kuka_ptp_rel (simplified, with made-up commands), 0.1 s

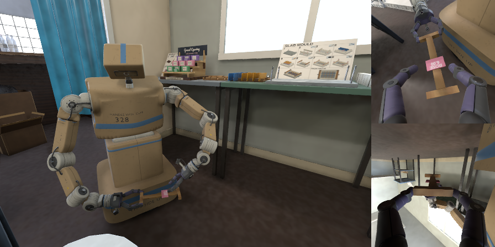R joints 30 23 -41 61 -40 38 -96, 372 -56 244, 30 95 -10, -95 30 0, 73, tips 0 -46 146, 0 44 146. L joints 81 31 -85 73 -53 25 93, 423 95 296, -23 -73 -65, -86 46 -21, 65, tips 0 41 146, 0 -40 146. Torso joints 24. Base. Camera 1104 -188 897, -83 46 -32, 49 87 -1

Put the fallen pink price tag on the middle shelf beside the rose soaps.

R: GRIP(58.4)
L: PTP_REL {A1 -0.50, A2 -0.71, A3 0.11, A4 -3.21, A5 -0.76, A6 3.22, A7 0.77}
L: GRIP(64.8)
